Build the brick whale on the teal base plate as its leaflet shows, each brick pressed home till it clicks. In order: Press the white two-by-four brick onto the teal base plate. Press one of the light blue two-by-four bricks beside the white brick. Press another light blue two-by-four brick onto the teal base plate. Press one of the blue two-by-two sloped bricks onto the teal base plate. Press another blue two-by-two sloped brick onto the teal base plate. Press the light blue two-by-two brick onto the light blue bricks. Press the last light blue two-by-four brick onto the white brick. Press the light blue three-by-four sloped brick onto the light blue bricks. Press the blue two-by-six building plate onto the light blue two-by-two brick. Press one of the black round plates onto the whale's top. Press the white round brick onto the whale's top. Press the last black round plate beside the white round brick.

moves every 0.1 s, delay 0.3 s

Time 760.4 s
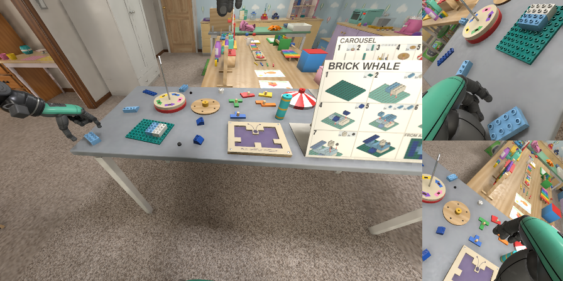C544 R504503333500600500507500600096t515488623i521606624m504606625r487607622l472604602e571495276 L376591356500600500441500419050t515497624i515409626m506456574r490460566l479461560e379543258 E505528

L500507500t500493499i501507499m500500499r500500499l500500499
L500504500t500501500i500502500m499500500r500500501l500499500
Lt500497500i500503500m499500500l500499500
Lt500496500i500506500m500501500r500499500
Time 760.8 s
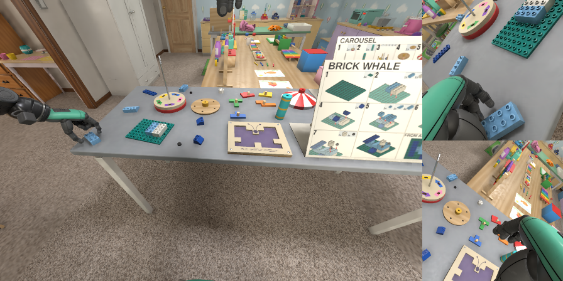C544 R504503333500600500507500600096t515488623i521606624m504606625r487607622l472604602e571495276 L375596356500600500441500419035t515488624i515420626m506456574r490460566l479461560e379544258 E505528

Lt501483498i502518497m501500498r500500498l500500498
Lt500497500i500503500m501500500r500500499l500501500
Lt500497500i500503500r500500501
Lt500497500i500503500r500500501
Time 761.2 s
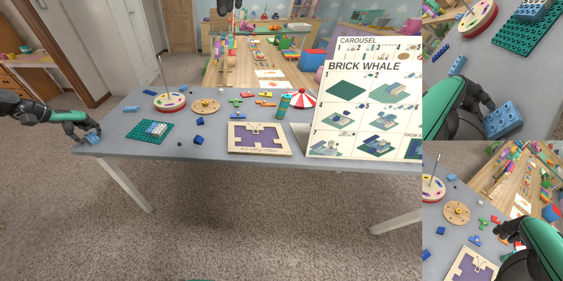C544 R504503333500600500507500600096t515488623i521606624m504606625r487607622l472604602e571495276 L375597356500600500441500419027t515483624i515426625m506457574r490460566l479460560e380545258 E505528

Lt501482496i502517495m500500498r500499498l501499498
Lt503471491i504528490m500500497r500500497l501500497
Lt503470490i504528489m500500497r500500497l501499497
L500498499t503470490i504528489m500500497r500500497l501500497
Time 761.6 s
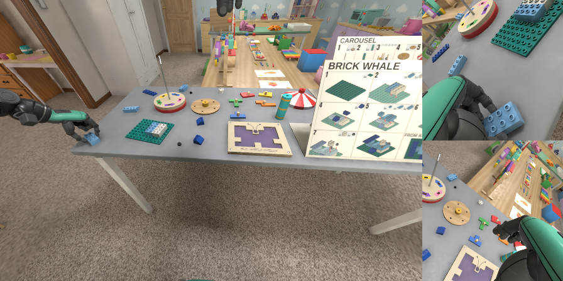C544 R504503333500600500507500600096t515488623i521606624m504606625r487607622l472604602e571495276 L375597356500600500441500419017t515477624i516432625m507457574r490460566l478461560e380545258 E505528

L502490500m500500497r500500497
L506481501m500500497r500500497l500500498
L519478506499498500500t503470489m500500497r500500497l500500498
L532481511499496500500
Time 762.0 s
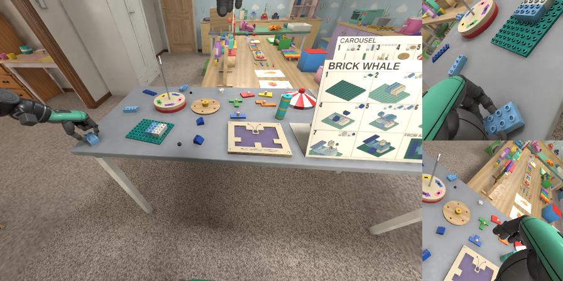C544 R504503333500600500507500600096t515488623i521606624m504606625r487607622l472604602e571495276 L375596356500600500441500419014t515475624i515434624m507457570r490460562l479460556e380545258 E505528

L545489515500493500500m500500497r500499497l500499498
L550495516500490500500
L552498517500489500500
L551499517500489500500m500499498r500499499l500499499e508500514
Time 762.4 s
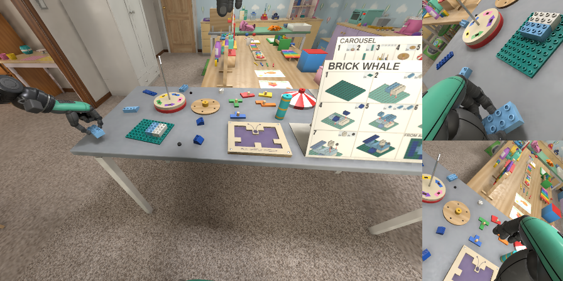C544 R504503333500600500507500600096t515488623i521606624m504606625r487607622l472604602e571495276 L385588359500600500444500417014t515474624i515434624m507456566r490460559l479460553e380543259 E505528

L547500516500488500500e509499515
L542501514501488500500
L535503511501489500500i505529488r499499499l500499499
L529505509500491500500
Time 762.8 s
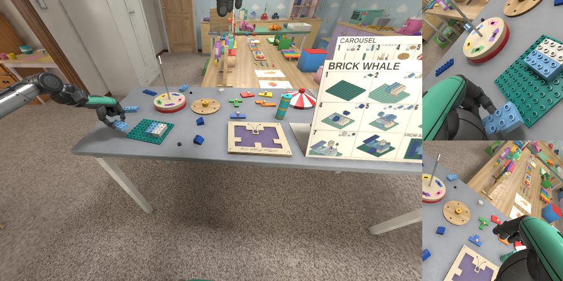C544 R504503333500600500507500600096t515488623i521606624m504606625r487607622l472604602e571495276 L406588367500600499458499409014t515474624i515434625m507456564r490459557l478459552e382544263 E505528

L520507506500494500500
L511509504
L504507501
hold
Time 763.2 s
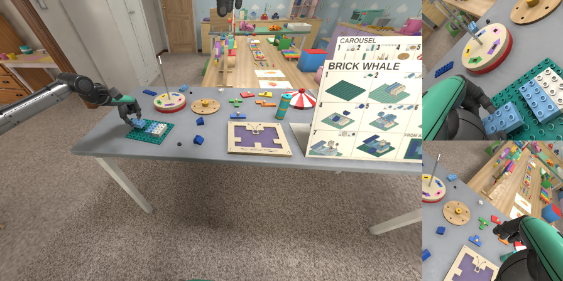C544 R504503334500600500507500600096t515488623i521606624m504606625r487607622l472604602e571495276 L419590371500600499471499404014t515474624i515434625m507455563r490458556l478458551e386545268 E505528

hold
hold
L503502499500500499500
L505505499499500498500
L505505499
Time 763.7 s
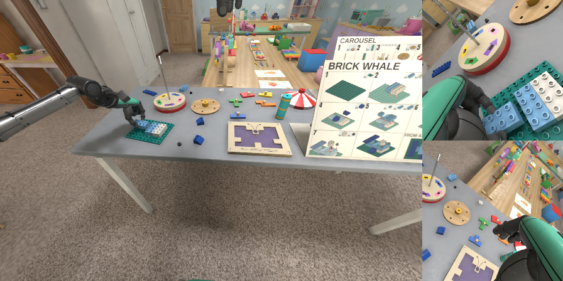C544 R504503333500600500507500600096t515488623i521606624m504606625r487607622l472604602e571495276 L421592372500600500473500404014t515474624i515434625m507455563r490458556l478458551e387546269 E505528

L502503499
L500503499
L499504500
hold
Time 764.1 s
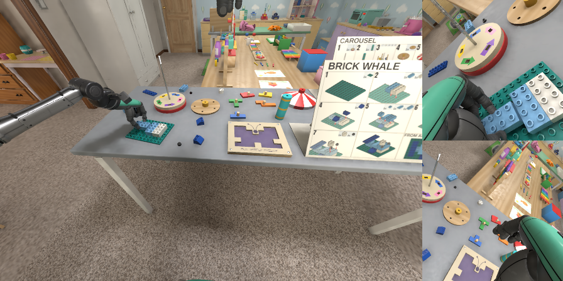C544 R504503334500600500507500600096t515488623i521606624m504606625r487607622l472604602e571495276 L423594372502600499473499404014t515474624i515434625m507455563r490458556l478458551e387546270 E505528

hold
L500502500
hold
hold
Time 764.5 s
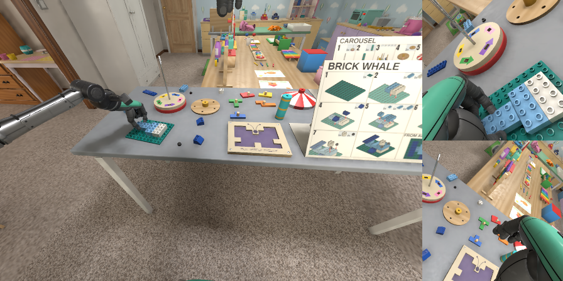C544 R504503334500600500507500600096t515488623i521606624m504606625r487607622l472604602e571495276 L423595372502600499473500404014t515474624i515434624m507455563r490458556l478458551e387547270 E505528

L500506500
L500510500
L500514500
L500517500
L500518500
L500518499
L500517499
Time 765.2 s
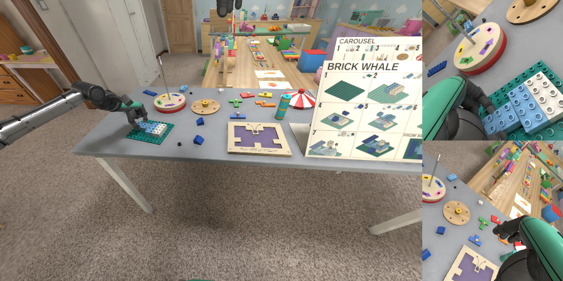C543 R504503334500600500507500600096t515488623i521606624m504606625r487607622l472604602e570495277 L423595373502600500473501404014t515475624i515435624m507455563r490458556l478458551e387547270 E505528

L499518499
L499519499
L499520499
hold
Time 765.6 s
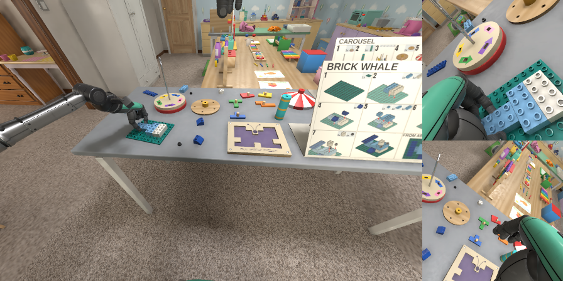C543 R504503334500600500507500600096t515488623i521606624m504606625r487607622l472604602e570495277 L423596373502600501473501404015t515475624i515435624m507455563r490458556l478458551e387548270 E505528

hold
L499503501t501484496i502514496
L500503500t500501500i500501500
L500502500i500499500
L500498499t500501500i500498500
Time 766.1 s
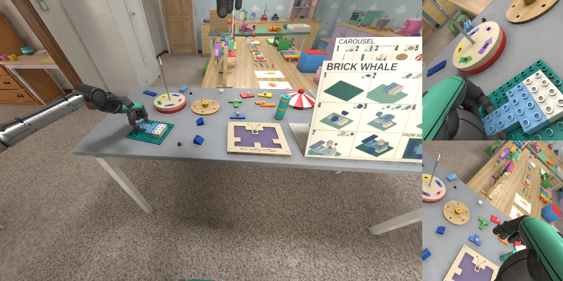C543 R504503334500600500507500600096t515488623i521606624m504606625r487607622l472604602e570495277 L422597373502600501473501404015t515475624i515435624m507455563r490458556l478458551e387548271 E505528

L500487499t500501500i500498500
L504476498t500502500i500498500
L517472494t500508500i500491501m500501504r500500503l501502502
L532474488500501500500t501509500i500489501m500500506r500501504l500501502
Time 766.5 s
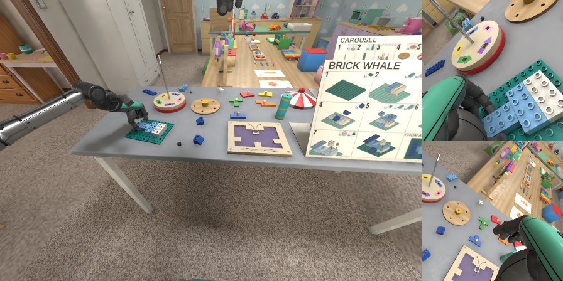C544 R504503333500600500507500600096t515488623i521606624m504606625r487607622l472604602e571495276 L423595372501600499473499404019t514478624i515433624m507455563r490458556l478458551e387547270 E505528

L546483484500502501500m500500506r500502507l500501504
L553492482500503501500i500495500m499500506l500501503e506498508
L556498481500503500500m499501505r500500504l501502504e509498511
L556500480500503500500r500500502l501502503
